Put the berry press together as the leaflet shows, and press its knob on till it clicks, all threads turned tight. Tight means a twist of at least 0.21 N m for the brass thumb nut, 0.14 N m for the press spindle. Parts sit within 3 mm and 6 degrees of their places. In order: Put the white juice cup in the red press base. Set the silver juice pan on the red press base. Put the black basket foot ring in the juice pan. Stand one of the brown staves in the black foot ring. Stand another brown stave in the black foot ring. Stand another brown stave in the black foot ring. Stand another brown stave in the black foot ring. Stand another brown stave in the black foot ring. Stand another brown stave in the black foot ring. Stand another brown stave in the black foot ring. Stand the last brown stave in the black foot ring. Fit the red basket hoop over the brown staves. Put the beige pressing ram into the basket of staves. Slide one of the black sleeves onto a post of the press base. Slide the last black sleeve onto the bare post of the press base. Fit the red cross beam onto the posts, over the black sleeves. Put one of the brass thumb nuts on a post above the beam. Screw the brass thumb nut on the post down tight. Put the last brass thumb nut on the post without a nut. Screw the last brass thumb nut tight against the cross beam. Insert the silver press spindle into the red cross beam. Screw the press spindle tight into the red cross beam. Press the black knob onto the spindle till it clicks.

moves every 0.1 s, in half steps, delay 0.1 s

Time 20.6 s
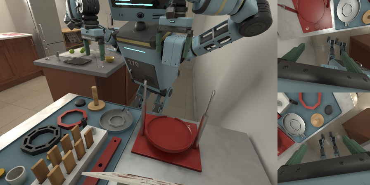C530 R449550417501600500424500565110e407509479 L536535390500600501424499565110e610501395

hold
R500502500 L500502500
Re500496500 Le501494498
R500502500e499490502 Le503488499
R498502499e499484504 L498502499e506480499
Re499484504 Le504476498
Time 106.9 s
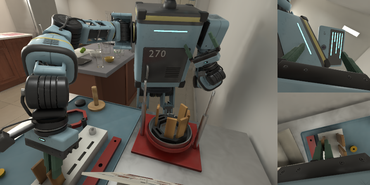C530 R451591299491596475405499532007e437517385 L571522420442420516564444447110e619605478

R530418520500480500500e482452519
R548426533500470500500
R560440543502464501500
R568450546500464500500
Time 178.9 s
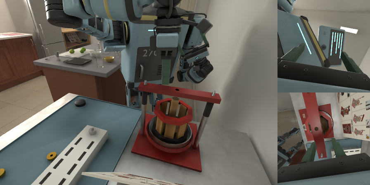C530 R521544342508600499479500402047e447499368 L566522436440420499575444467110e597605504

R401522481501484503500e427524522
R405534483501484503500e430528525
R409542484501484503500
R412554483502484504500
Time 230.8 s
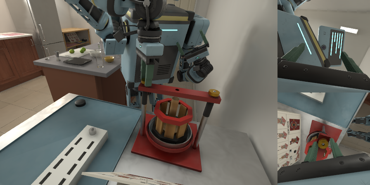C530 R510552353499600501474499597037e441477382 L566522436440420500576444467110e597605504

R498500499500394500500
R502496501500392500500e491520492
R502502501500394500500
R500502500500392500500
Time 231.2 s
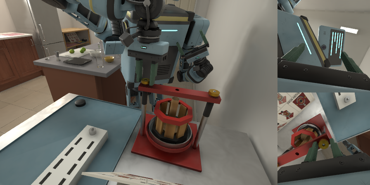C530 R509551352500600500409500542037e438485378 L566522436440420500575444467110e597605504

R500500500500392500500e496518492
R500500500500392500500
R500500500500394500500e496514495
R500500500500394500500
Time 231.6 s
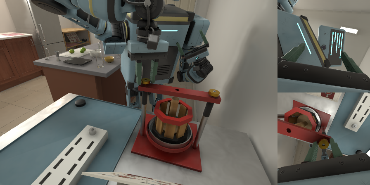C530 R509552352500600500407500462037e436489376 L566522436440420499575444466110e597605504

R500500500500392500500
R500504500502392501500e501518491
R500500500500394500500
R500498500500392500500e499514494
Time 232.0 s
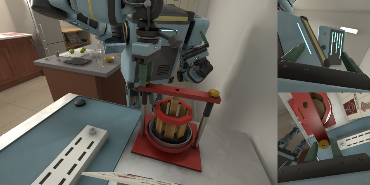C530 R509552352500600501464501407037e436493374 L565522436440420499575444466110e597605504

R500500500500392500500
R500500500500394500500e501510496
R500500500500394500500
R502500501498392499500
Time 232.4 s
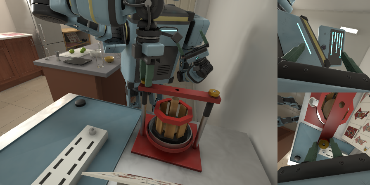C530 R509552352500600501543501410037e435496373 L566522436440420499575444466110e597605504

R500500500500392500500e498514496
R500500500500392500500
R500500500500392500500e499508497
R500504500500392500500
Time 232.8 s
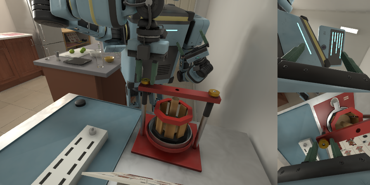C530 R509551352500600501596500470037e435499372 L566522436440420500575444467110e597605504

R500500500500394500500e499510497
R500498500500394500500
R500498500500394500500e499510497
R500502500500392500500
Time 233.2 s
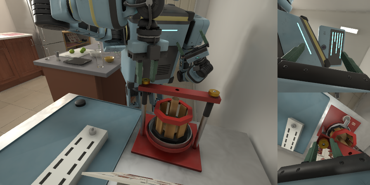C530 R509551352499600501587500549037e435502371 L565522436440420500575444467110e597605504

R500500500500398500500e499510497
R500500500500434500500
R500500500500474500500
hold
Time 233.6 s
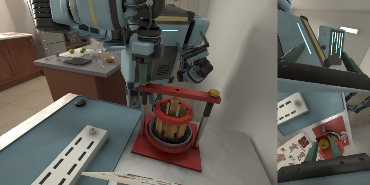C530 R509551352499600501544500590037e435504371 L566522436440420500575444467110e597605504

hold
R500500500500546500480
R500500500500592500500e498490503
R500500500500608500500
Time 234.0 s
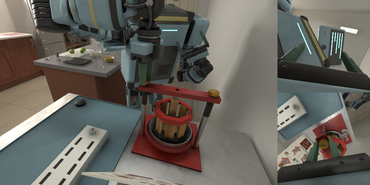C530 R509551352499600501555500583031e435504371 L566522436440420499575444466110e597605504

R500500500500608500500e499486504
R500500500500606500500
R500500500500606500500e499486504
R500500500500608500500
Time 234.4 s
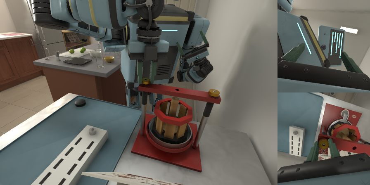C530 R509551352500600501600500507029e435501372 L566522436440420500575444467110e597605504

R500500500500608500500
R500500500500608500500e501484506
R500500500500608500500
R500500500500608500500
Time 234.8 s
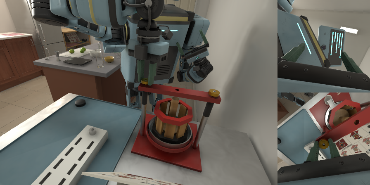C530 R509551352500600501573501432029e435498373 L565522436440420500575444467110e597605504

R500500500500608500500e501484506
R500500500500606500500
R500500500500606500500
R500500500500606500500e504484505
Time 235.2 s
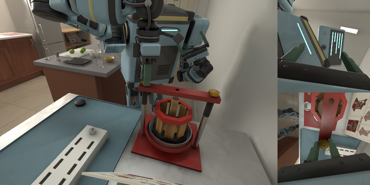C530 R509551352500600501501501400029e435495374 L566522436440420499575444466110e597605504

R500500500500608500500
R500500500500608500500e503482507
R500500500500608500500
R500500500500608500500e502480508
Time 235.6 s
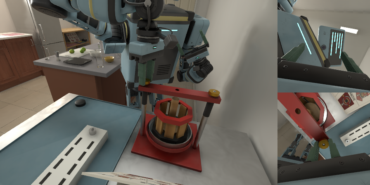C530 R509552352500600500435500424029e436492375 L566522436440420499575444466110e597605504

R500500500500608500500
R500500500500608500500
R500500500500606500500e507480507
R500500500500608500500
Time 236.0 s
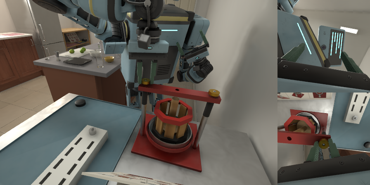C530 R509552352500600500400500506029e436488376 L566522436440420499575444466110e597605504

R500500500500608500500e508476510
R500500500500606500500
R500500500500608500500
R500500500500608500500e508478510
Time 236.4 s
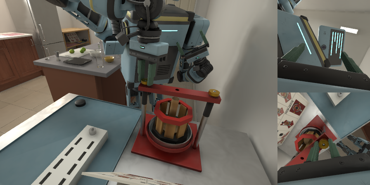C530 R509552352500600500428499570029e438483378 L566522436440420500575444467110e597605504

R500500500500594500510
R500500500500518500508
R500500500500436500500e496516492
R500500500500398500500
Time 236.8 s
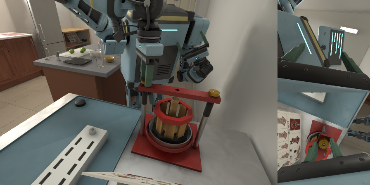C530 R509552352499600501474499596037e439480380 L566522436440420499576444467110e597605504

R500500500500392500500e491520492
R500500500500392500500
R500500500500392500500e493518493
R500502500500394500500
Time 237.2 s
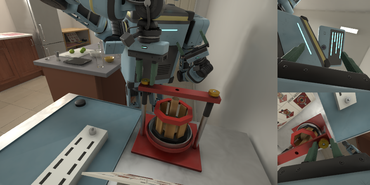C530 R509552352500600500408500540037e437485378 L566522436440420500575444467110e597605504

R500500500500392500500
R500498500500392500500e497516493
R500500500502394501500
R500500500500394500500e499514494
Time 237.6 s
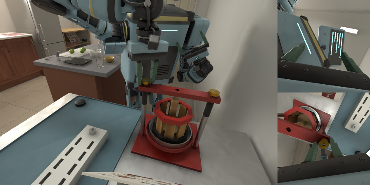C530 R509552352500600500405500469037e436490376 L565522436440420500575444467110e597605504

R498502499500394500500
R500500500500392500500
R500502500500394500500e499514494
R500500500500392500500
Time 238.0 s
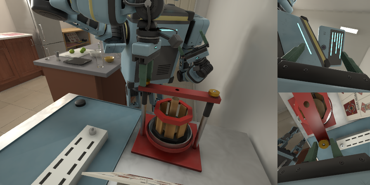C530 R509552352500600501466501406037e436494374 L565522436440420499575444466110e597605504

R500500500500392500500
R500500500500392500500e499514494
R500500500500394500500
R500500500500392500500e499508497
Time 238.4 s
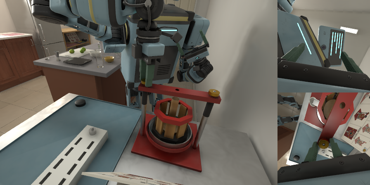C530 R509552352500600501545501411037e435497373 L566522436440420499575444466110e597605504

R500500500500392500500
R500500500498392499500
R500502500500394500500e498512496
R500500500500392500500
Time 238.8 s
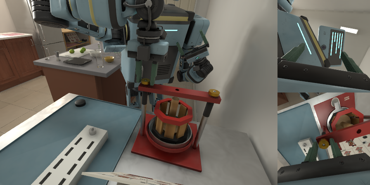C530 R509552352500600501596500472037e435500372 L566522436440420499575444466110e597605504

R500500500500392500500
R500500500500394500500e499510497
R500500500500394500500
R502500501500392500500e501508498
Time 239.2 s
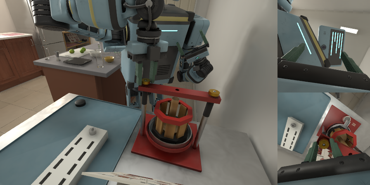C530 R509552352500600501586500551037e435502371 L566522436440420500575444467110e597605504

R500500500500400500500
R500500500500438500500
R500502500500478500500
hold
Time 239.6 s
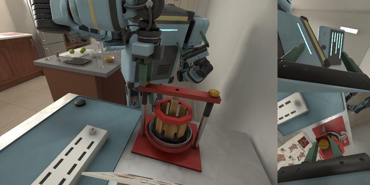C530 R509552352499600501544500590037e435504371 L566523436440420499576444466110e597605504

R500500500
R500502500500510500480
R500500500500546500500
R500500500500586500500e501486503
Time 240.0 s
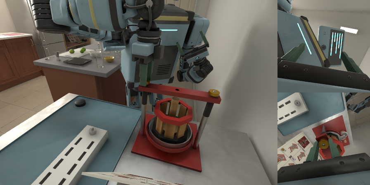C530 R509552352500600500550500587029e435504371 L566522436440420499575444466110e597605504

R500500500500604500500
R500500500500608500500
R500500500500608500500e499486504
R500500500500606500500
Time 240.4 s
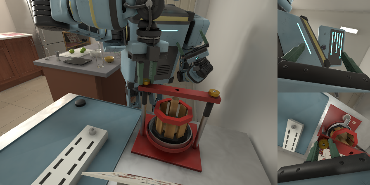C530 R509552352500600501596500527029e435502371 L566522436440420499575444466110e597605504

R500500500500608500500
R500500500500608500500e499486504
R500500500500606500500
R500500500500606500500e501484506
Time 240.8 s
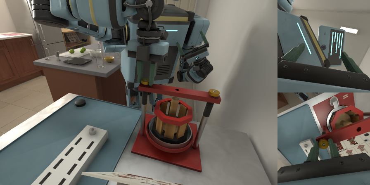C530 R509552352500600501585501448029e435499372 L566522436440420499575444466110e597605504

R500500500500608500500
R500500500500608500500
R500500500500606500500e501484506
R500500500500608500500
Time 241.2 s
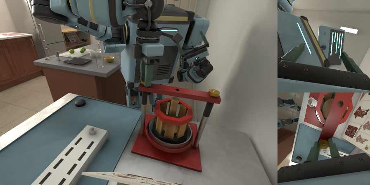C530 R509552352500600501521501402029e435497373 L566522436440420499575444466110e597605504

R500500500500608500500
R500500500500606500500e504484505
R500500500500608500500
R500500500500608500500e503482507
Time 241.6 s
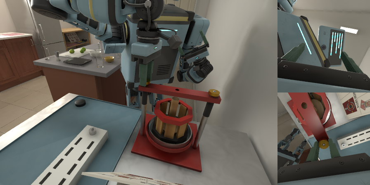C530 R509552352500600501443501418029e436493374 L565522436440420499575444466110e597605504

R500500500500608500500
R500500500500608500500
R500500500500608500500e507480507
R500500500500606500500
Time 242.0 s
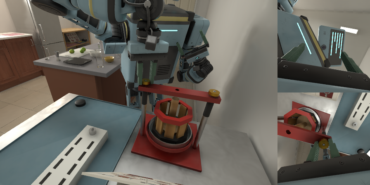C530 R509552352500600501403500476029e436490376 L566522436440420499575444466110e597605504

R500500500500608500500
R500500500500608500500e509478508
R500500500500608500500
R500500500500608500500e509474511
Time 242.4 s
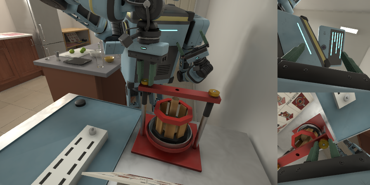C530 R509552352500600501416500554029e437485378 L565522436440420499575444466110e597605504

R500500500500606500500
R500500500500592500510
R500500500500516500508
R500500500500436500500e497514493
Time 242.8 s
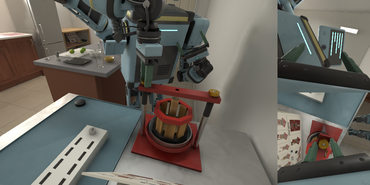C530 R509552352500600500478500598039e439481380 L566522436440420500575444466110e597605504

R498500499500400500500
R498498499500394500500e494520491
R500500500500392500500
R502500501500392500500e493518493
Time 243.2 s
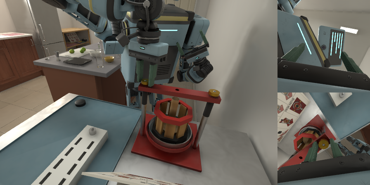C530 R509552352500600501418500558037e437484378 L565522436440420499575444467110e597605504

R500502500500392500500
R500500500500392500500
R500500500500394500500e497516493
R500500500500394500500
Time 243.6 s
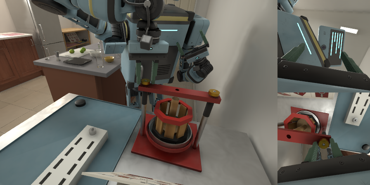C530 R509552352500600501402500480037e436489376 L566522436440420499575444466110e597605504

R500500500500392500500e500516493
R500502500499392502500
R500500500500392500500e499514494
R500500500500392500500
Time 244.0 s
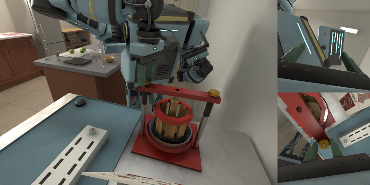C530 R509552352500600501448500415037e436493374 L566522436440420499575444466110e597605504

R500500500500394500500e501510496
R500502500500392500500
R500500500500392500500
R500500500500394500500e501512496
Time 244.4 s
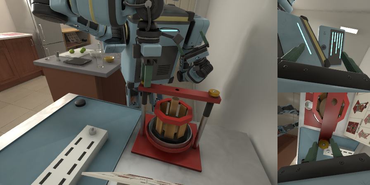C530 R509552352500600501527501404037e435496373 L566522436440420499575444466110e597605504

R500500500500394500500
R500498500500392500500
R500500500500392500500e501512496
R500500500500392500500
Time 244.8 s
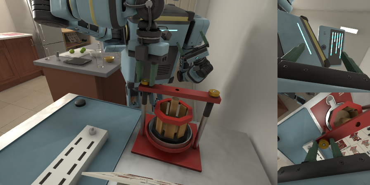C530 R509552352500600501583501444037e435499372 L566522436440420499575444467110e597605504

R500500500500392500500e499508497
R500502500500394500500
R500500500498394499500
R500500500500392500500e499512497
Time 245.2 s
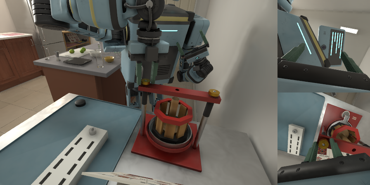C530 R509552352499600501597500523037e435502371 L566522436440420499575444466110e597605504

R500500500500394500500
R500500500500400500500e498506499
R500502500500438500500
hold
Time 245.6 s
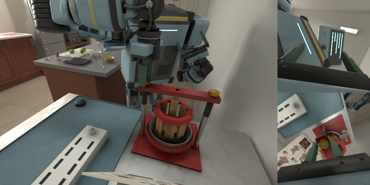C530 R509552352500600501547500588037e435504371 L566523436440420499576444466110e597605504

hold
hold
R500500500500546500480
R500500500500590500500e501490503
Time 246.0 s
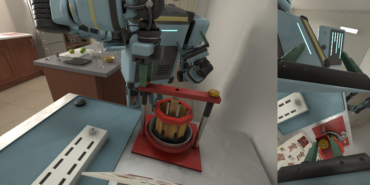C530 R509552352500600500548500588037e435504371 L566522436440420499575444467110e597605504

R500500500500604500500
R500500500500606500500e499486504
R500500500500608500500
R500500500500608500500
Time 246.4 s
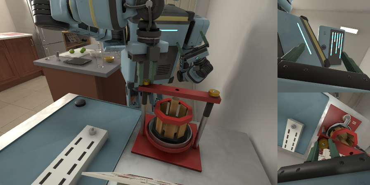C530 R509552352500600500596500527028e435502371 L566522436440420499575444466110e597605504

R500500500500608500500e499486504
R500500500500608500500
R500500500500608500500
R500500500500606500500e499486504
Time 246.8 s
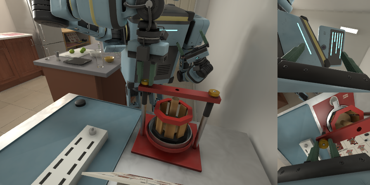C530 R509552352499600501585501448028e435499372 L566522436440420499575444466110e597605504

R500500500500606500500
R500500500500608500500e501484506
R500500500500608500500
R500500500500608500500
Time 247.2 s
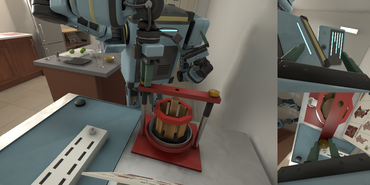C530 R509552352499600501531501405028e435496373 L566522436440420500575444467110e597605504

R500500500500606500500e501484506
R500500500500606500500
R500500500500608500500
R500500500500608500500e503482507
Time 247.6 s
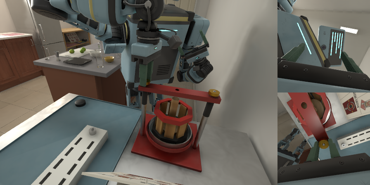C530 R509552352500600501443501418028e436493374 L566522436440420499575444466110e597605504

R500500500500608500500
R500500500500608500500
R500500500500608500500e507480507
R500500500500608500500
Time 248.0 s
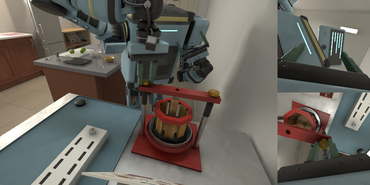C530 R509552352500600501401500486028e436490375 L566522436440420499575444466110e597605504

R500500500500606500500
R500500500500606500500e509478508
R500500500500608500500
R500500500500608500500
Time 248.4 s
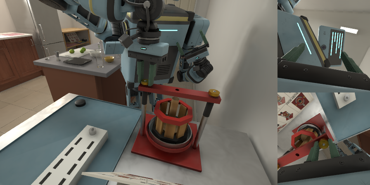C530 R509552352500600501422500562028e437486377 L565522436440420499575444466110e597605504

R500500500500608500500e510476510
R500500500500594500510
R498500499499518502509
R500500500500438500500
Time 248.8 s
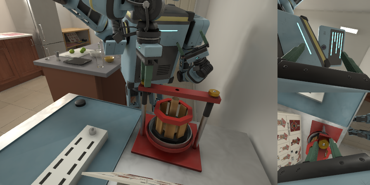C530 R509552352500600501478499597033e439481379 L566522436440420499575444466110e597605504

R500500500500404500500e496516492
R498500499500398500500
R500500500500396500500
R500502500500396500500e497520491
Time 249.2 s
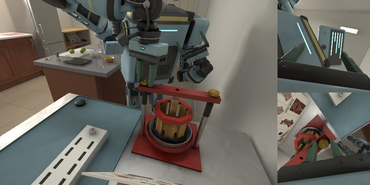C530 R509552352500600501420500561037e437484378 L566522436440420500575444467110e597605504

R500500500500398500500
R500500500500398500500
R500500500500396500500e497516493
R500500500499398502500
